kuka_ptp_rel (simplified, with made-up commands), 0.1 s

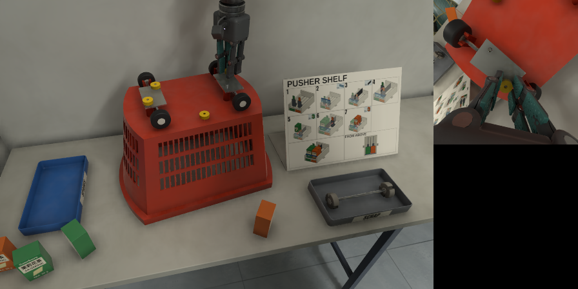R joints 150 14 -6 95 -11 -53 101, 760 -392 339, 0 0 -100, 96 -28 0, 22. Torso joints 612. Base. Camera 421 281 746, 36 -64 -68, -87 -50 1

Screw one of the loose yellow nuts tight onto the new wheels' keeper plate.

PTP_REL {A1 0.01, A2 -0.38, A3 -0.30, A4 0.08, A5 0.38, A6 0.13, A7 0.99}
GRIP(34.1)
